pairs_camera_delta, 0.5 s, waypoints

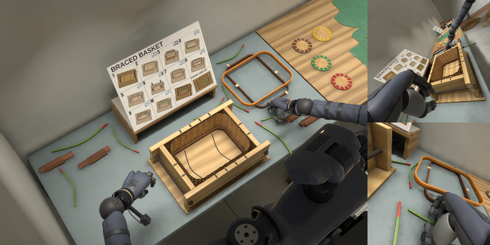R 395 -26 1934, -19 58 79, -40 -78 48, 9, tips 17 30 106, 18 64 107, 6 43 74, -10 41 66, -21 39 60. L -123 223 1484, 15 26 95, -47 87 -17, 14, tips 15 -32 125, 24 -61 125, 6 -61 125, -10 -40 66, -22 -39 60. Base. Camera 2410, 0 -52 -86

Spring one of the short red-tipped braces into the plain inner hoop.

R: position x=+0 y=+6 z=+10 rotation rx=+0.1 ry=+0.1 rz=+0.0 grip=+1 thumb thumb_x=+0 thumb_y=+0 thumb_z=+0 index index_x=+0 index_y=+0 index_z=+0 middle middle_x=+0 middle_y=+0 middle_z=+0 ring ring_x=+0 ring_y=+0 ring_z=+0 little little_x=+0 little_y=+0 little_z=+0 | L: position x=+0 y=+0 z=+0 grip=+1 thumb thumb_x=+0 thumb_y=+1 thumb_z=+0 index index_x=+0 index_y=-1 index_z=+0 middle middle_x=+0 middle_y=+0 middle_z=+0 ring ring_x=+0 ring_y=+0 ring_z=+0 little little_x=+0 little_y=+0 little_z=+0
